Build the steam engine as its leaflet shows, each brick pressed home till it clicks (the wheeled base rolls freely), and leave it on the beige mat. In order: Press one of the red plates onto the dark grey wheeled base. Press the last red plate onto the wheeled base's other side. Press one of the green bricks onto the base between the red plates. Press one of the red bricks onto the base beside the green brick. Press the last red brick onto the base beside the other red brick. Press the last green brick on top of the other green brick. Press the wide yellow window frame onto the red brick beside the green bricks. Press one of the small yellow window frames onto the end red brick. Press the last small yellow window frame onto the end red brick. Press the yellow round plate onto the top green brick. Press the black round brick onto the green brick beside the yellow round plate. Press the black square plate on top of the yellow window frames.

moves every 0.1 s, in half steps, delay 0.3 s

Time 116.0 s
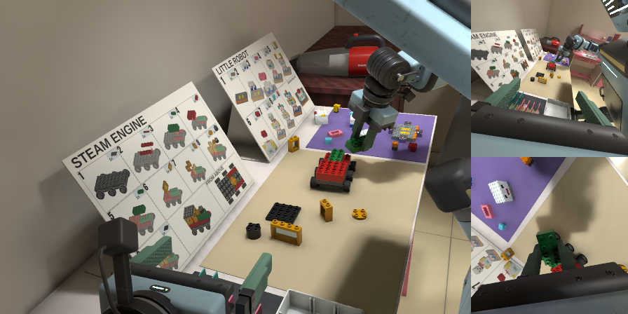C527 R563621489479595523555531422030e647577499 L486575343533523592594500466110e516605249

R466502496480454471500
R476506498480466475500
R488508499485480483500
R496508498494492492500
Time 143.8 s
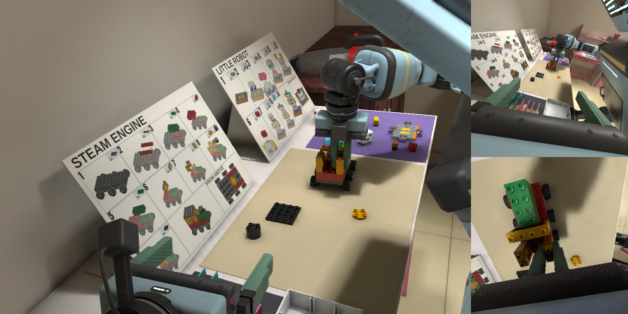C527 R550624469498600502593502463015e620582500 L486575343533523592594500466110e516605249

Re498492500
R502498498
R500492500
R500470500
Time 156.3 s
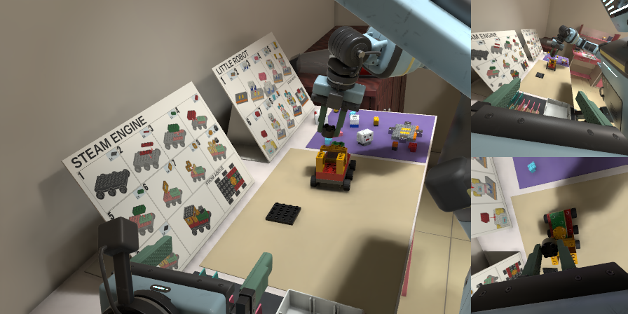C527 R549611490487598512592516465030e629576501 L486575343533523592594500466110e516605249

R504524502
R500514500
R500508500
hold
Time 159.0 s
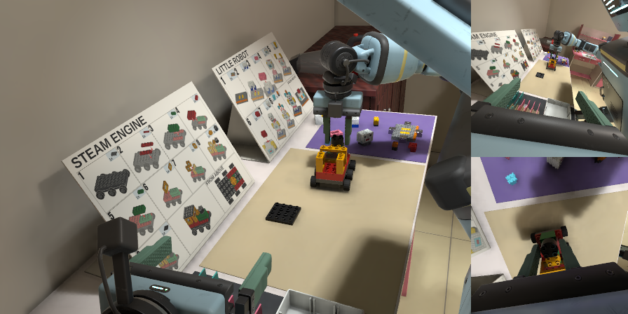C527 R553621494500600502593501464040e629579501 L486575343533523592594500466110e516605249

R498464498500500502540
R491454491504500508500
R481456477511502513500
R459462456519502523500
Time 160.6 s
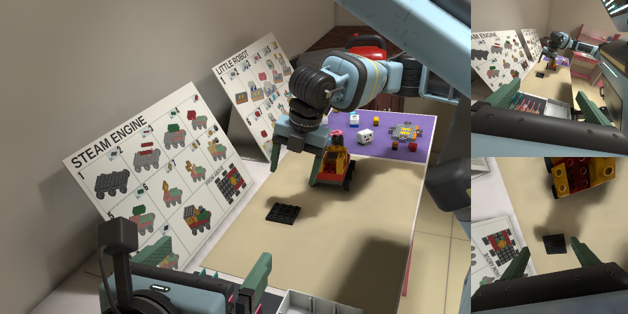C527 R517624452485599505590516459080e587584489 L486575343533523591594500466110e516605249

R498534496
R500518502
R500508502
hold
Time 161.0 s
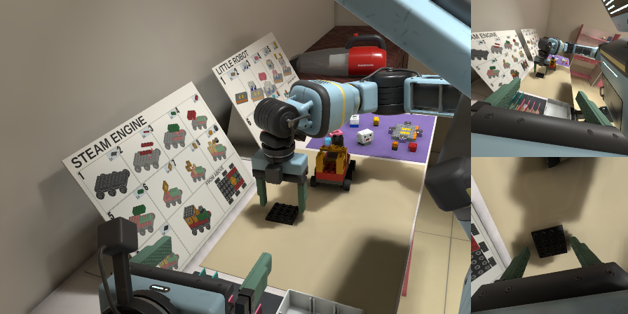C527 R513637447501600500591500458080e581589484 L486575343533523591594500466110e516605249

hold
hold
R502504500
R502506500
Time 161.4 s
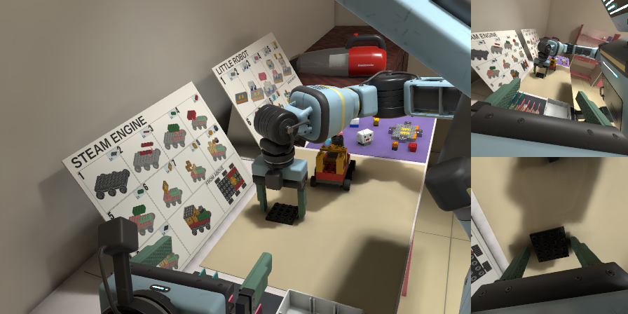C527 R513639447500600500591500458080e581589484 L486575343533523592594500466110e516605249

R502506500
R500504500500500500460
R500502500500500500460
R500502500500500500460
R502500500500500500460
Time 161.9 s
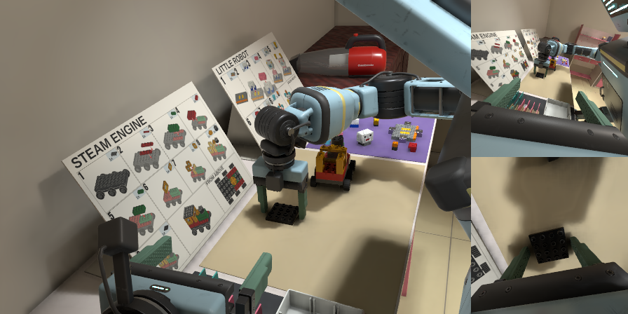C527 R513640447500600500591500458080e581590484 L486575343533523592594500466110e516605249

R502496502500500500490
R508474507502500508490
R517446515505498520490
R532422528510498531500
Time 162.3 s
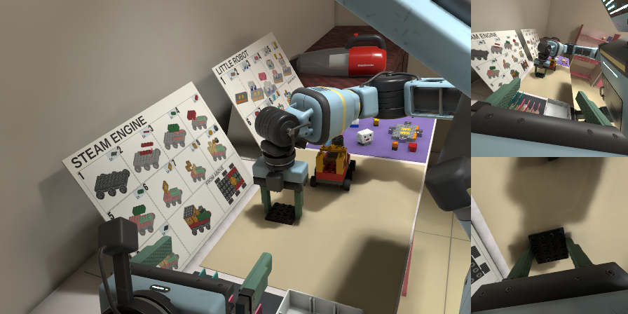C527 R513640447500600501591500458063e581590484 L486575343533523592594500466110e516605249

R547410541514498535500
R559408548514496529500
R565416552513496519500
R565430554508498505500
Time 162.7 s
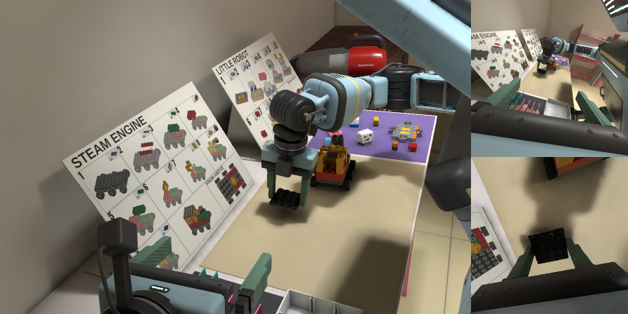C527 R518627452482598506590518460063e594583493 L486575343533523592594500466110e516605249

R565448554504498494500
R563470552497496480500
R559490548490496469500
R547506539484498465500e516490503
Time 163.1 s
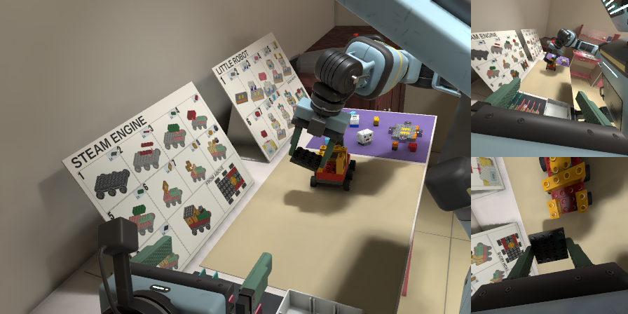C527 R532610463471595513588532464063e612577499 L486575343533523592594500466110e516605249

R532516526484498469500
R519522515489498479500
R508528507
R502522504
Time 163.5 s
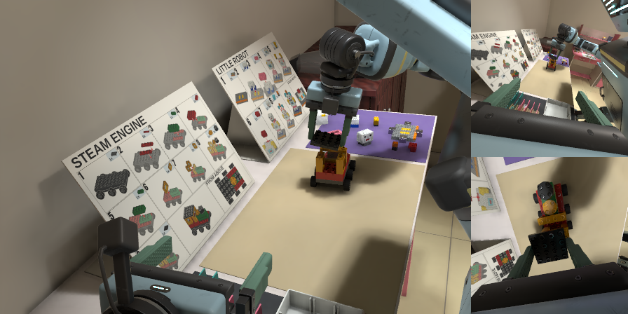C527 R544609473492600505593509464063e617575500 L486575343533523592594500466110e516605249

R500516500500502500500
R500510498
R500506500
R500502500
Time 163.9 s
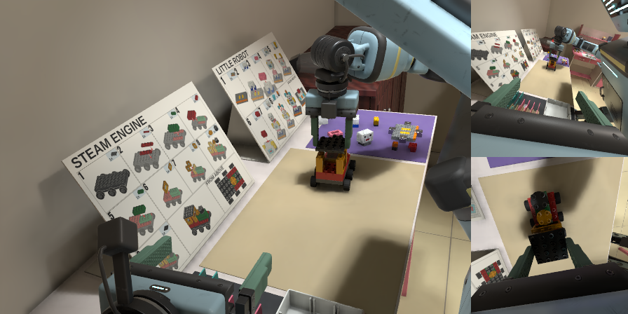C527 R545614474499600502594502465063e617577500 L486575343533523592594500466110e516605249

hold
hold
hold
hold
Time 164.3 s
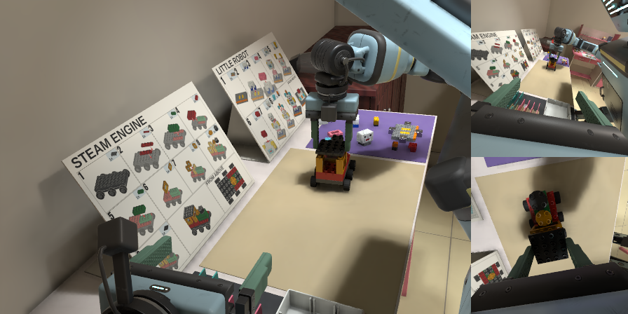C527 R545615474499600502593502464063e617577500 L486575343533523592594500466110e516605249

R500504502500500498500
R502510504
R502512506
R502512506
R500518504
R500524502
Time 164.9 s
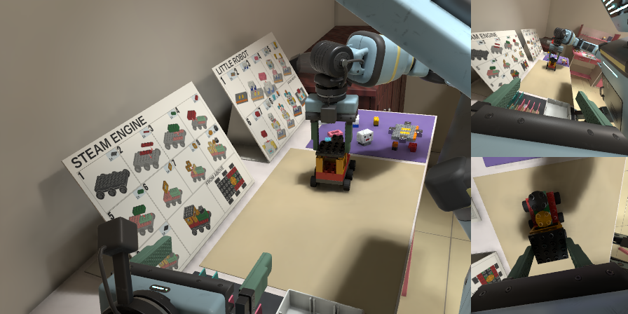C527 R546617475500600502593501464063e617578500 L486575343533523592594500466110e516605249

R500534500
R500538500
R500536502
hold
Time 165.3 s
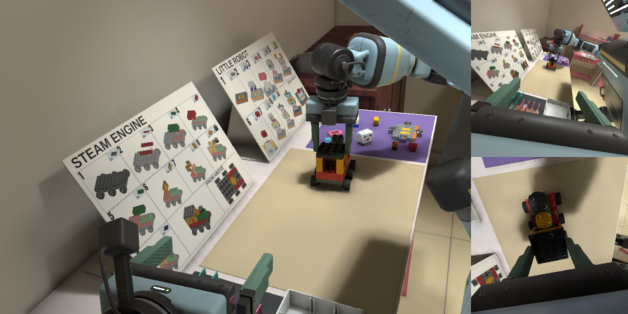C527 R546618475499600502593501464063e618578500 L486575343533523592594500466110e516605249

hold
hold
hold
R500518502
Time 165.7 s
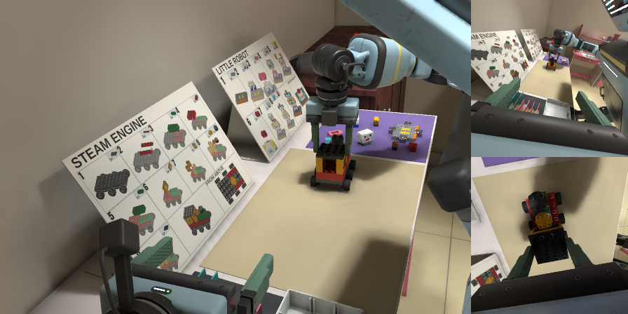C527 R546618475499600502593502464063e618579500 L487575343533523592594500466110e516605249

R500504500500498498510
R500500500
R500498500500500498500
hold
R500494498
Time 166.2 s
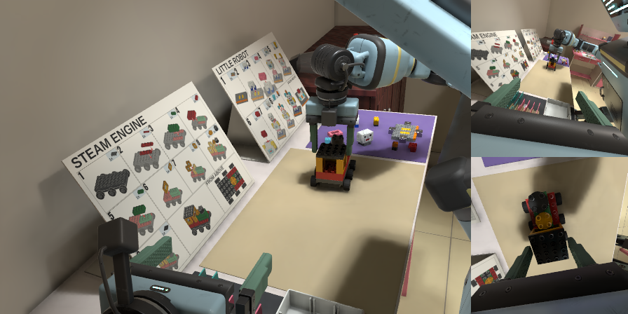C527 R546618475500600502594501465073e617579500 L486575343533523591594500466110e516605249

R502472498
R508446494500500504537
R523434483507500512500
R540434471513500519500
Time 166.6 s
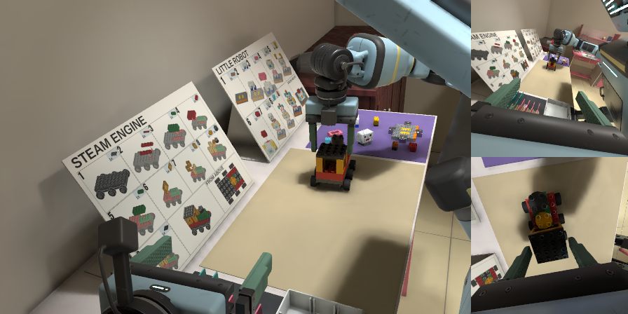C527 R546616475500600502593501464073e617578500 L486575343533523592594500466110e516605249

R552438465515500523500e556466504
R554444463515500523500e554470503
R542460469511500517500
R525474480507500512500
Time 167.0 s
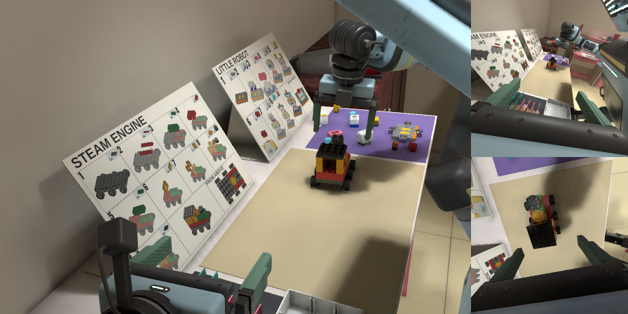C527 R554602470487599510592516465110e625572501 L486575343533523592594500466110e516605249

R510488493
hold
R500500500
hold
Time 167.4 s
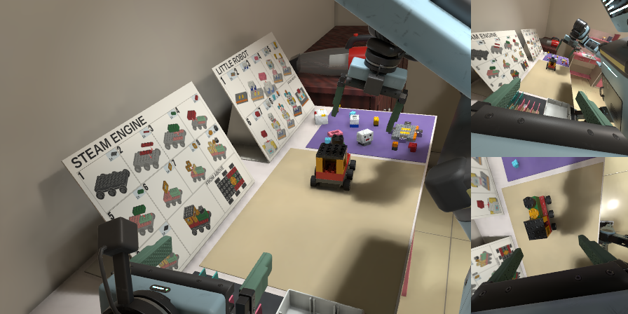C527 R560595465477596516590527467110e631569501 L486575343533523592594500466110e516605249

hold
hold
hold
hold
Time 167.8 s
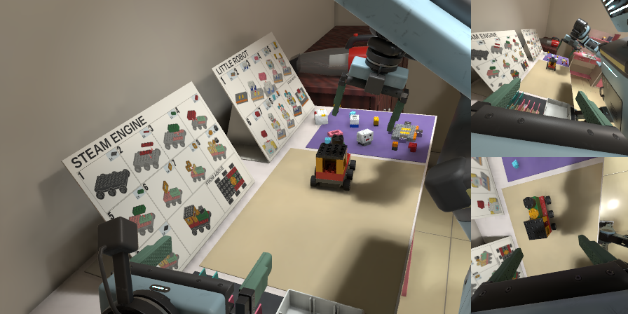C527 R560595465478596516590527466110e630569501 L486575343533523592594500466110e516605249

hold
hold
hold
hold
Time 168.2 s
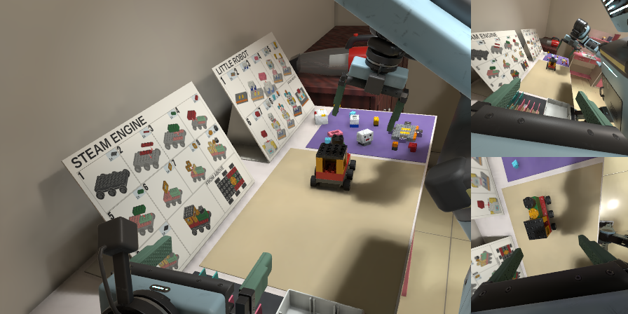C527 R560595465478596516590527466110e630569501 L486575343533523592594500466110e516605249

done
